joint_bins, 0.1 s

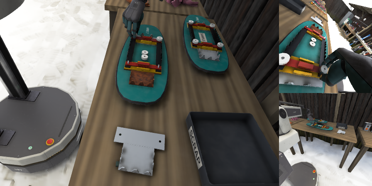R joints -18 84 181 -29 -107 127, 648 94 920, 0 0 -100, -37 -93 0, 20, tips 16 30 122, 24 64 123, 6 65 123, -8 30 74, -17 31 65. Torso joints 693. Base. Camera 684 -661 1338, 3 68 -73, 99 7 10

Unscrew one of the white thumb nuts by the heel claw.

126 127 110 119 152 95 13 128 128 128 128 128 128 128 128 128 128 128 127 128 128 127 128 128 128 128
